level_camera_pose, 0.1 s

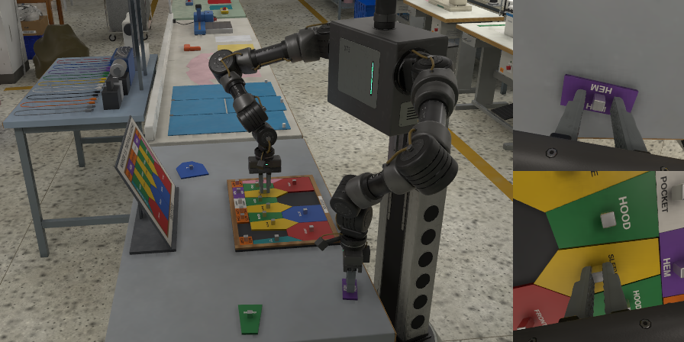R 12 926 1831, -1 100 0, -100 -1 -9, 12. L 234 933 1279, 0 100 0, 11 0 99, 31. Base. Camera 955, -1 42 91, 100 2 0
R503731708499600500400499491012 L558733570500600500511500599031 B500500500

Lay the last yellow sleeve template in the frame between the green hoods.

R503732708500600500400500491031 L558734570500600500511500599003
